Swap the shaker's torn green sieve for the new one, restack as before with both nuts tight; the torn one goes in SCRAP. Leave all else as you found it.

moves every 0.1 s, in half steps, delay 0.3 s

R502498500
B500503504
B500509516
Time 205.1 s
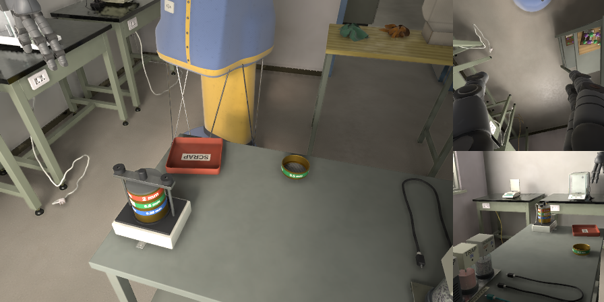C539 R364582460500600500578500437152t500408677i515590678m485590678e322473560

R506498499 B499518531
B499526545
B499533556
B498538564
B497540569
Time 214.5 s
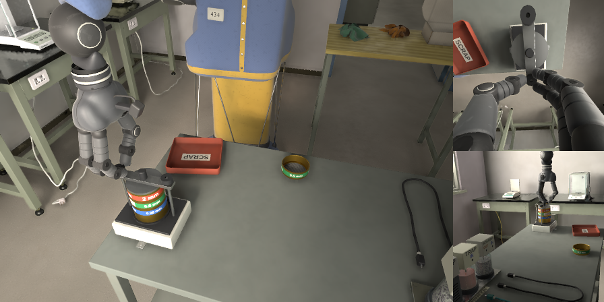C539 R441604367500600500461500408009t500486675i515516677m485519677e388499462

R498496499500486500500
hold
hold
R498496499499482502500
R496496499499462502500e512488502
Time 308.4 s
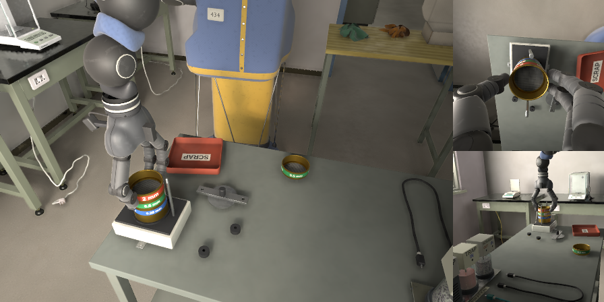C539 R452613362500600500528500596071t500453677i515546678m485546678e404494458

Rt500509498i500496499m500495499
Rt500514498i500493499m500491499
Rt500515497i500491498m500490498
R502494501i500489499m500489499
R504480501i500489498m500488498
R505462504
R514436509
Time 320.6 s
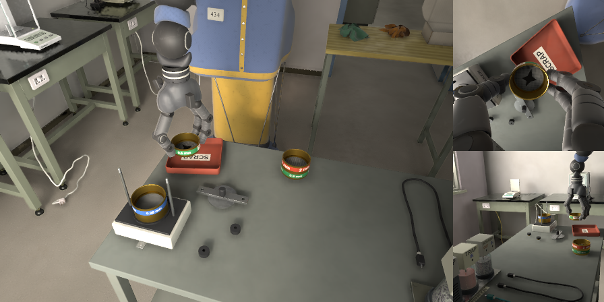C539 R470623411500600499575501566066t500455677i515543678m485544678e382498466

R505508510502506499500
hold
R502498501
hold
hold
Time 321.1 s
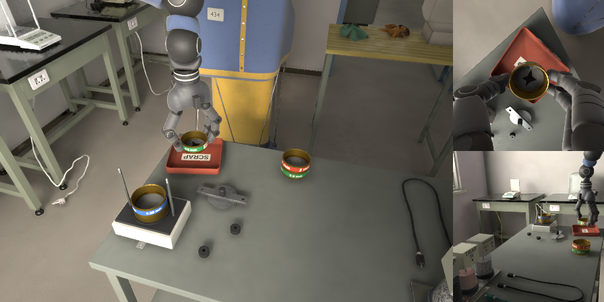C539 R472628419500600500584500555066t500455677i515543678m485544678e381502465

hold
R498510506500502500500
R495524509500506500500e497514495
R496534507e499520491
R499534502
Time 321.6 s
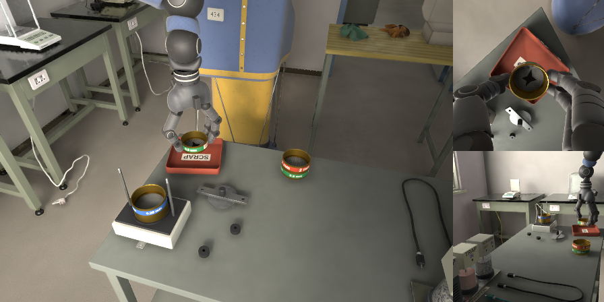C539 R472629419500600500584500555066t500455677i515543678m485544678e381503464

R502530501
R501524502
R501512502
hold
hold
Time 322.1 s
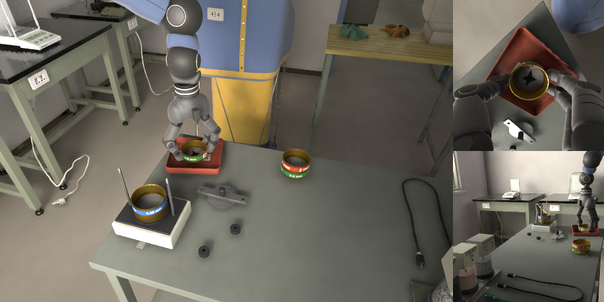C539 R471639420500600500585500553066t500455677i515543678m485544678e380508462

hold
R502500501499500502500t500507499i500495499m500495499
Rt500499500i500499500m500499500
Rt500498500i500501500m500501500
Rt500497500i500503500m500503500
Rt500497500i500504500m500504500
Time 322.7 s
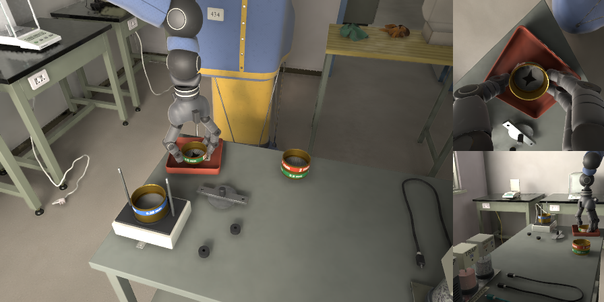C539 R471639420500600500585500553067t500455677i515544678m485544678e381508461

Rt500497500i500504500m500504500
R502496501i500503500
R502492501
R504482501
R510470501500498500500t500496500i500504500m500504500
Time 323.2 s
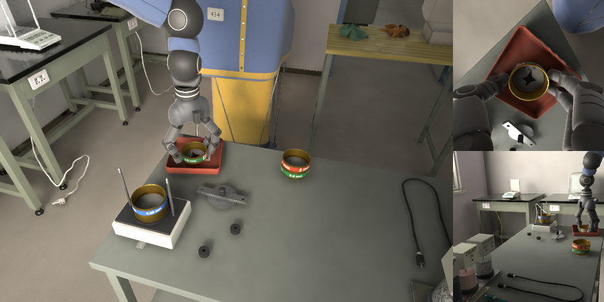C539 R471639420500600500585500553075t500450677i515547678m485548678e381508461

R535460496500492500500t500494500i500506500m500506500
R564456488500484500500e555472485
R591464482500476500500e582474473
R609472479500470500500e594484466
R615478479500468500500e602490467
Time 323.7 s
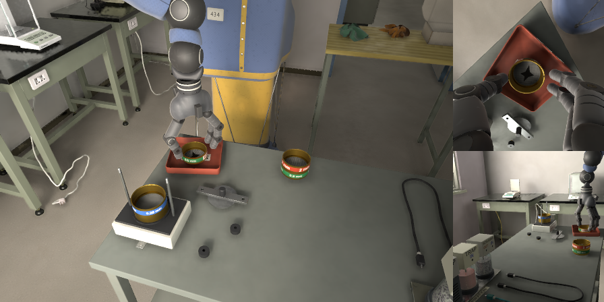C539 R476632419500600500582500557085t500446677i515552678m485553678e387503461

R616482477500468500500e606492470
R616482477498468499500e604494473
R615482479498468499500e605494478
R615484479498468499500e606496482
R613488478500468500500e607500487
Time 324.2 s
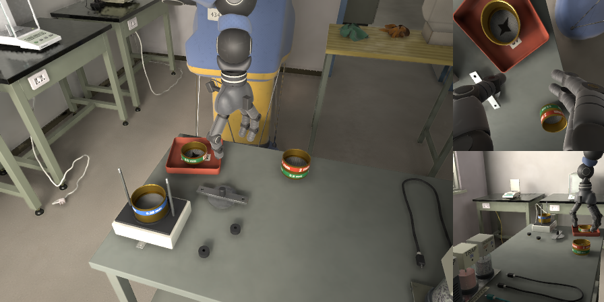C539 R506626412500600501563500578088t500444677i515554678m485555678e416498453

R598492480498470499500e595500491
R580494485498472499500
R555498492499478498500
R533504495499486498500
hold
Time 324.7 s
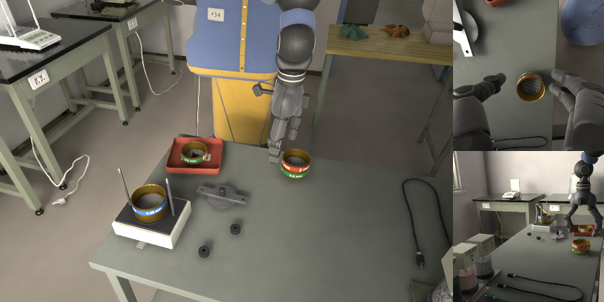C539 R535623406499600500537500593088t500444677i515554678m485555678e444497450

R504498501500498500500
hold
hold
hold
hold
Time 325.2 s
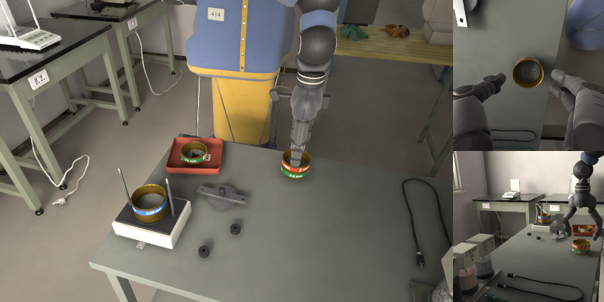C539 R542623405500600500528500596088t500444677i515554678m485555678e448497449

R498498501
hold
hold
hold
R500510500
R500522500
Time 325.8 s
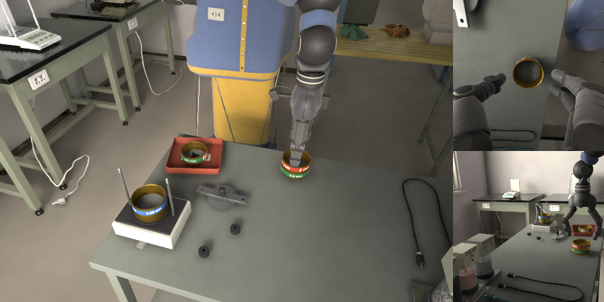C539 R541623405500600500528500596088t500444677i515554678m485555678e448497449

R499538498
R499550498
R500552500
R500542500498500499500t500504500i500495500m500495500e504526489
R499530502t500505500e502518492
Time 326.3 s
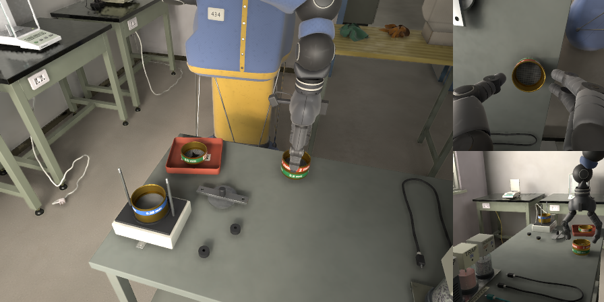C539 R541630405500600500528500596088t500444677i515554678m485555678e448503447

R499518502t500505500i500495500m500495500
R500508500t500505500i500495500m500495500
Rt500505500i500495500m500495500
R501498502t500505500i500495500m500495500
Rt500505500i500495500m500495500
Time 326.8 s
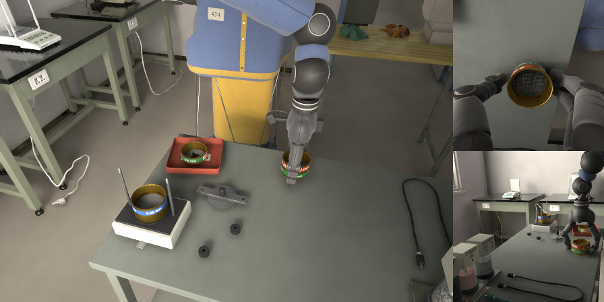C539 R541640404500600500528500596079t500449677i515549678m485550678e449507445

Rt500505500i500495500m500495500
Rt500499500i500495500m500500501
Rt500502500i500499500m500498500
Rt500509498i500495499m500494499
Rt500516497i500491498m500489498
Rt500517497i500489498m500488498
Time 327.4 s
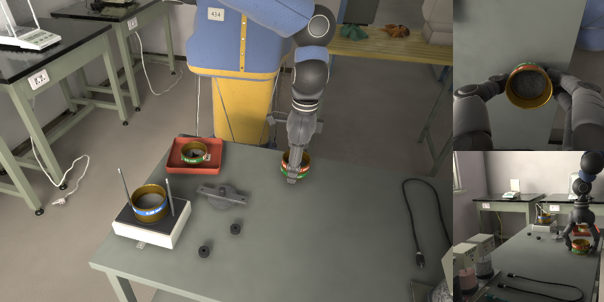C539 R541640404500600500528500596068t500454677i515543678m485545678e449507445

Ri500488498m500488498
R499484502
R491472501m500487498
R468462501
R443456501
R417452498
R400452492e415464524
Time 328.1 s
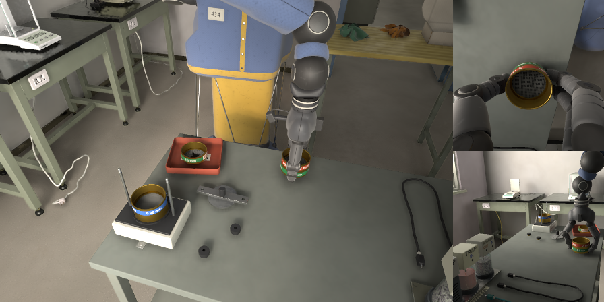C539 R539636404500600500528500596065t500456676i515542678m485544678e445504446

R393452486e414464528
R395454482e418470527
R396454477e425474527
R397456468e432476529
R399456461e441478528
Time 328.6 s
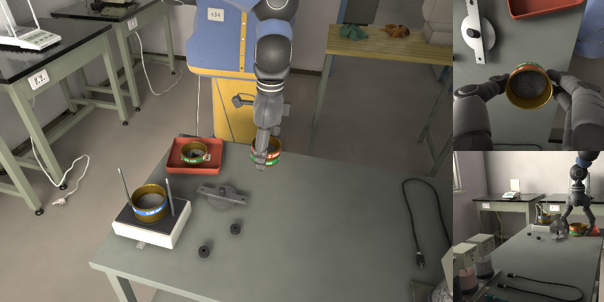C539 R514624402500600499528501596065t500456676i515542678m485544678e422494453

R403456455e451482525
R407456448e462484522
R411460443e471488518
R413460436e484492512
R417460431e494494506
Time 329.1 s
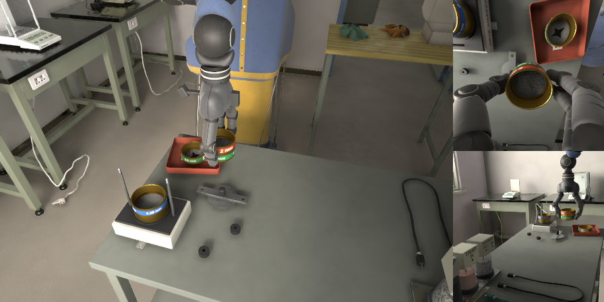C539 R485613391500600500528500596065t500456676i515542678m485544678e405488461

R420466427e502500499
R427476425e511508491
R443496434e516518482
R460514448e515526479
R478524470e508526481
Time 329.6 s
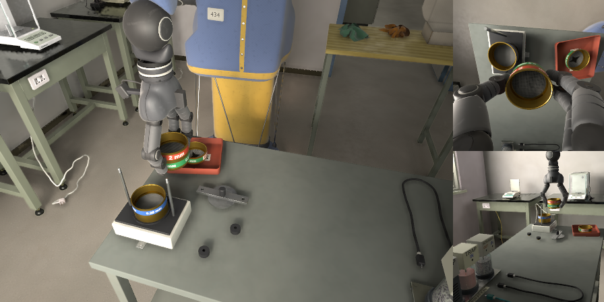C539 R461604372500600500528500596065t500456676i515542678m485544678e403486463

R493522489e502522486
R500512500e500514492
Re502510494
hold
hold
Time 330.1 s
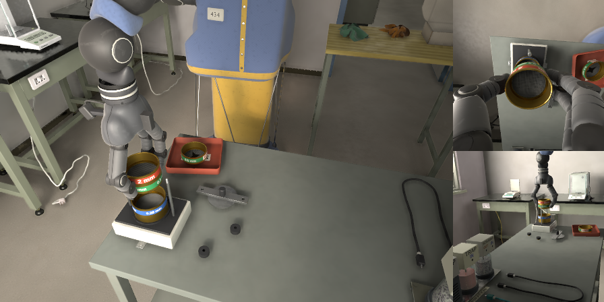C539 R452609362500600500528500596065t500456676i515542678m485544678e405491460

hold
hold
R504496501
hold
R504496501
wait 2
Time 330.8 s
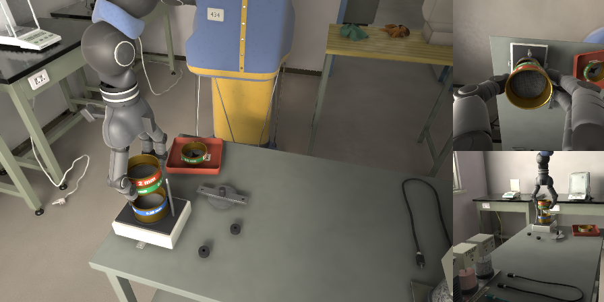C539 R453609362500600500528500596065t500456676i515542678m485544678e405491460

R501506502
R499518502
R500528500
R501530498
R502524501
R503514503
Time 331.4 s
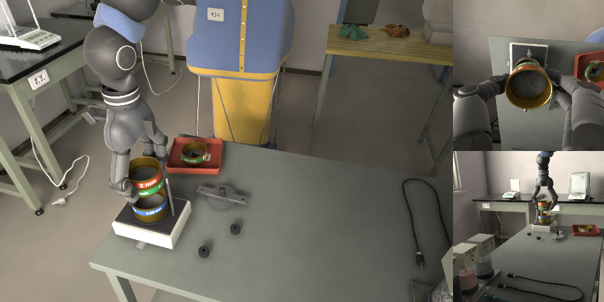C539 R452612362500600500528500596065t500456676i515542678m485544678e404493458

R503508503
R502508501
R502504501
hold
hold
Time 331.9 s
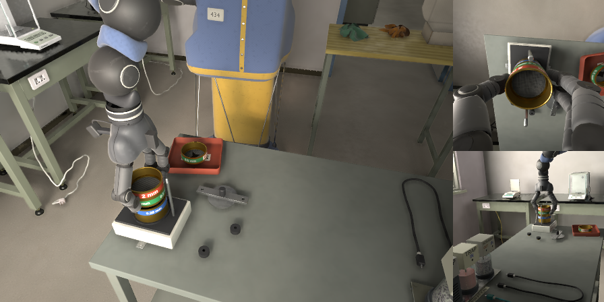C539 R452618362500600500528500596065t500455676i515542678m485544678e403497457

R501498502t500512498i500491499m500491499
R502498501501500498500t500504500i500497500m500497500
Rt500499500i500501500m500501500
Rt500498500i500502500m500502500
Rt500497500i500503500m500503500
R501496502t500496500i500504500m500504500
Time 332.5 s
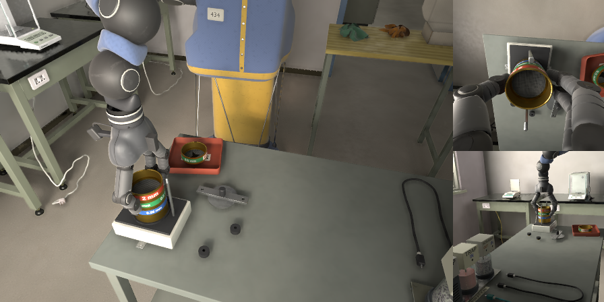C539 R452619362500600500528500596067t500455676i515543678m485545678e403497457

R501494502t500492500i500509500m500508500
R501492502m500506500
R504482501
R504466501i500502500e513484504
R509436505
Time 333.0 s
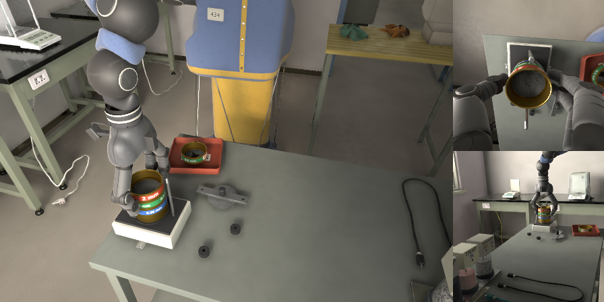C539 R452618362501600500528500596082t500447676i515551678m485552678e403497457

R518412510t500505500i500496500m500496500
R535410517t500512500i500488500m500488500
R555426525t500512500i500488500m500488500
R579462535t500512500i500488500m500488500
R595498544t500512500i500488500m500488500e534494492
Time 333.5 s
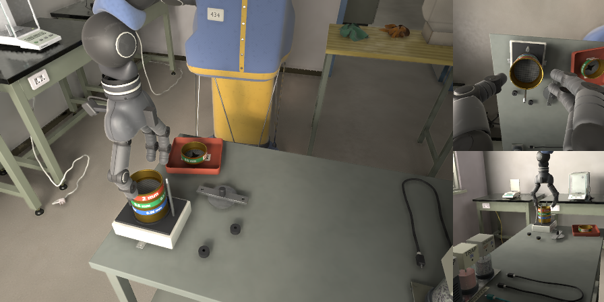C539 R456601364501600500528500596077t500450677i515549678m485549678e406487462

R601530546t500512500i500488500m500488500
R598550543t500512500i500488500m500488500
R583572538500500500500t500512500i500488500m500488500
R566586529t500502500i500498500m500498500
R544586520t500507498i500495499m500494499e514552469
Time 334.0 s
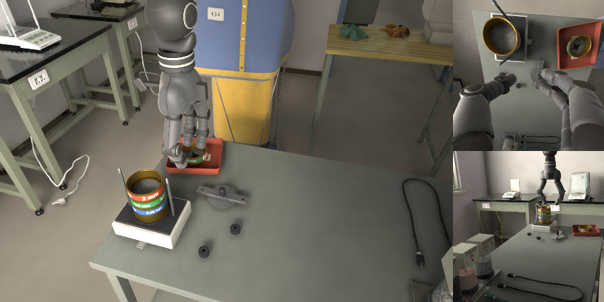C539 R481603374500600500528500596040t500468677i515531678m485531678e414486460

R526576512t500501500i500499500m500499500
R512554508t500507499i500495499m500494499
R503532503t500501501i500498500m500498500
R502514501t500502500i500498500m500497500
Rt500507498i500494499m500494499
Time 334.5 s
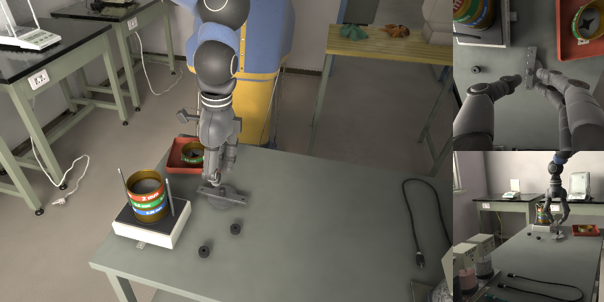C539 R491624379500600500528500596025t500476676i515524678m485524678e417497453

Rt500501500i500500501m500499500
Rt500498501i500500501
R501498502m500503501
R503508503500504500500
R505518504500506500500t500504500i500496500m500497500
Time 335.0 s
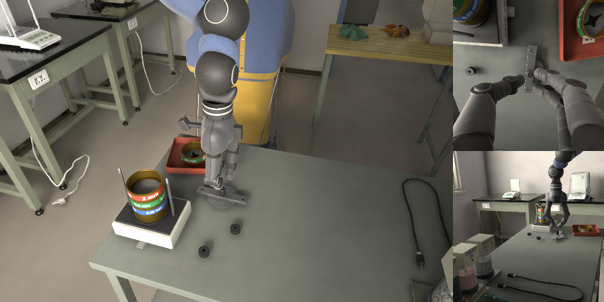C539 R492626379500600500528500596018t500480676i515521678m485520677e417499452

R506530502500504500500t500505500i500494500m500495500
R504536501500504500500t500505500
R501530502t500505500i500494500m500495500
R501518502t500505500i500494500m500495500
R501508502t500505500i500494500m500495500
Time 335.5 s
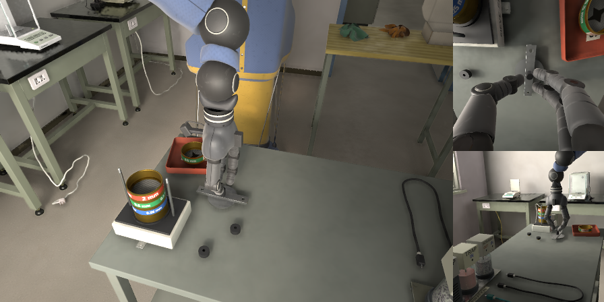C539 R492633379500600500531500595012t500482677i515517678m485517678e417503450

Rt500499500i500494500m500495500
R502500501t500502499i500498499m500498499
Rt500507497i500495497m500496498
Rt500512495i500493496m500494497
Rt500512495i500492497m500492497
Ri500492497
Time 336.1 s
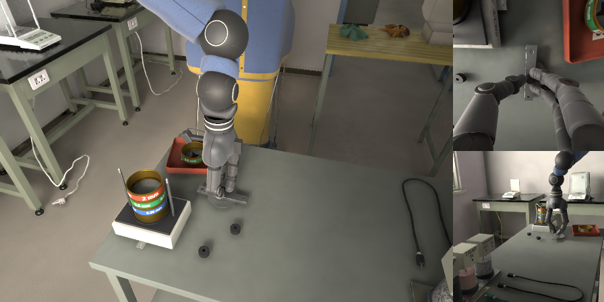C539 R492635380500600500532500595005t500485677i515511679m485513678e416505449

Rm500492497
R502496501
R502484501
R501464502e508478507
R498434501499498502500
R492408498
R480394490
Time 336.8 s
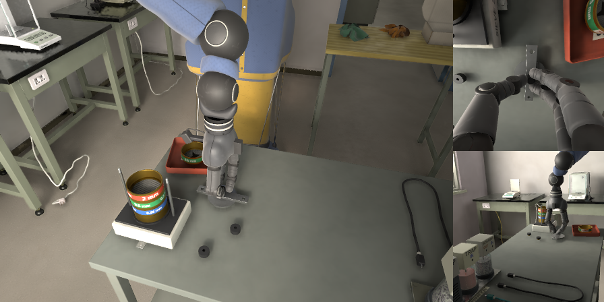C539 R492634379500600500532500595002t500487676i515511678m485513678e417503450

R465392483500498500500
R449398476e493450531
R434408471502498501500e491456529
R421422463e489470522
R412438458500498500500e488480517
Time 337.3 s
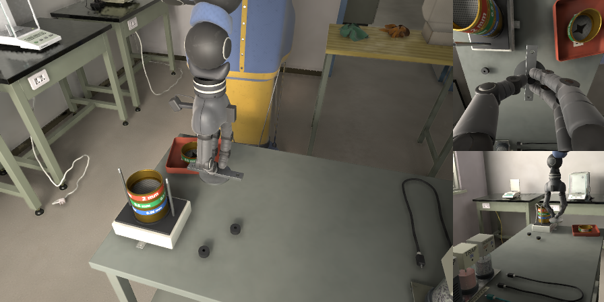C539 R485608376500600499530500595002t500487676i515511678m485513678e414488459

R410454458
R414468461499498502500
R432494469499498502500
R455516478499498502500
R478526489
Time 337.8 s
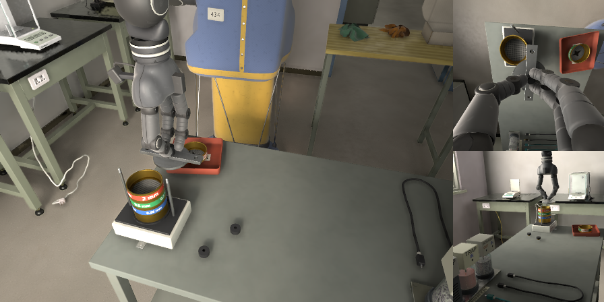C539 R462591365501600500528500596002t500487676i515511678m485513678e410481464

R494524498
R501510502
hold
hold
hold
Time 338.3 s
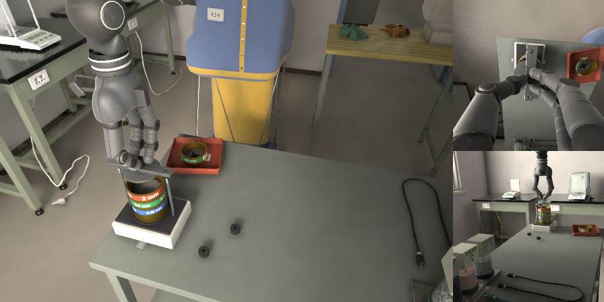C539 R453596361500600500527500596002t500487676i515511678m485513678e408485462

R502498501
R504502501
R504506501500502500500
R504506501
R502506501
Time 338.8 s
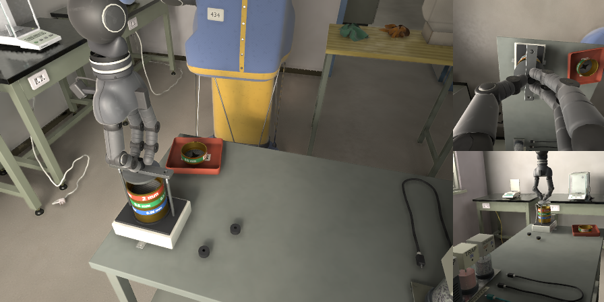C539 R453597361500600500527500596002t500487676i515511678m485513678e408485462

R501506502
R501506502
R501506502
R502506501
R504506501
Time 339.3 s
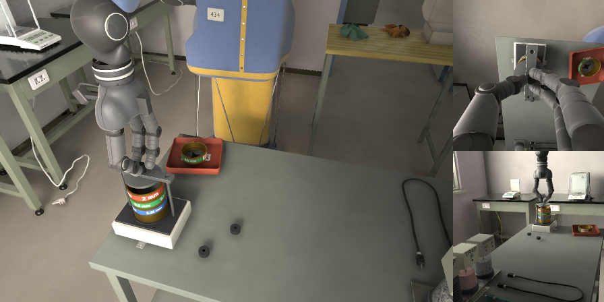C539 R453599361500600500528500596002t500487676i515511678m485513678e407487461

R503506503
R501506502
R501506502
R501506502
R501506502
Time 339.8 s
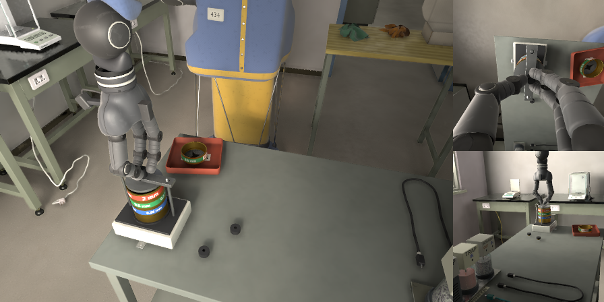C539 R453602361500600500528500596002t500487676i515511678m485513678e406488461

R503504503
hold
hold
R502496501
hold
hold
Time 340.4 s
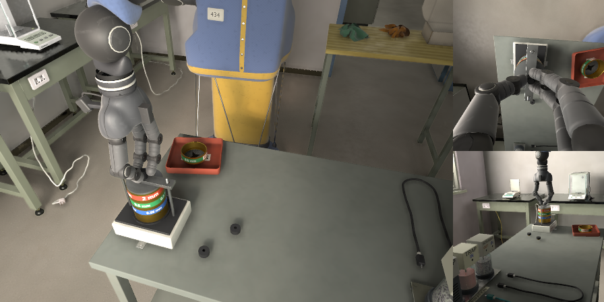C539 R453603361500600500528500596002t500487676i515510678m485512678e406489460

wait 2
R503500503t500507497i500496498m500494497
R503502503t500502500i500499500m500499500
R503504503t500499500i500501500m500501500
Rt500498500i500502500m500503500
R501506502t500497500i500504500m500504500
R501504502t500495500i500508500m500506500
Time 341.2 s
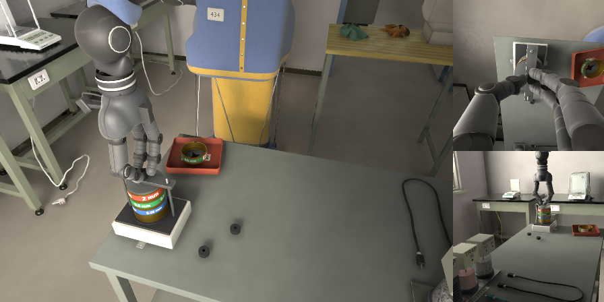C539 R453603361500600500528500596004t500486676i515511678m485513678e406489460

Rt500491500i500512501m500509501
Rt500494500i500512501m500509501
Ri500510501m500505501
Ri500502500m500501500
Ri500498500m500499500
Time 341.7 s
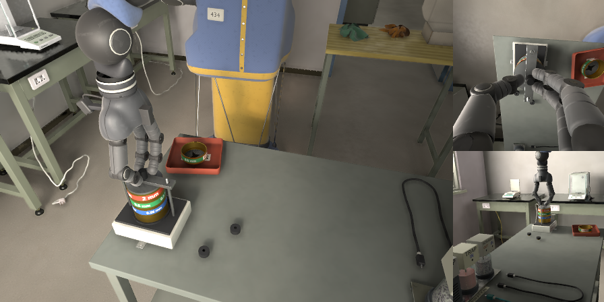C539 R453604361500600500528500596021t500477676i515521678m485521678e406489460

hold
Rm500499500
R502496501
hold
hold
R503492503
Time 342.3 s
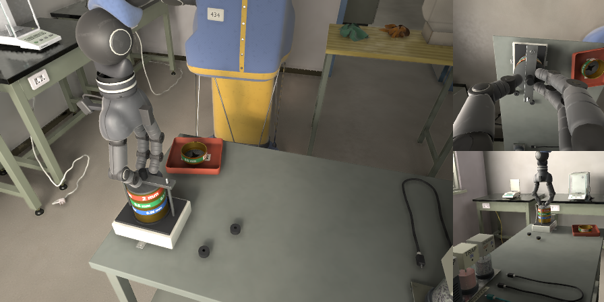C539 R453604361500600500528500596022t500477676i515522678m485522678e406489460

R503480503
R510468501500506500500t500497500i500503500m500503500
R530460499500520500500
R556464496500534500500
R586482491500548500500m500501500
R606502489499556502500
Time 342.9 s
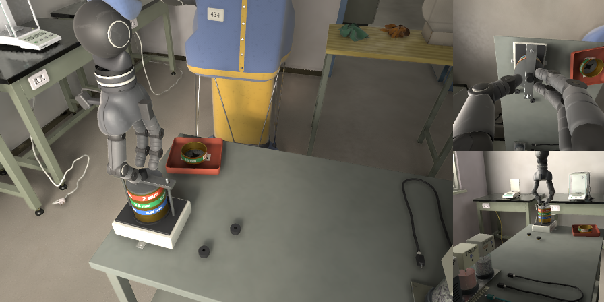C539 R454599361500600500532500595025t500476676i515523678m485523678e408488461

R612518489501560502500e577542459
R610532490500562500500e582534465
R599552491500562500500e573544466
R586568493500562500500e553564464
R566586495498562499500
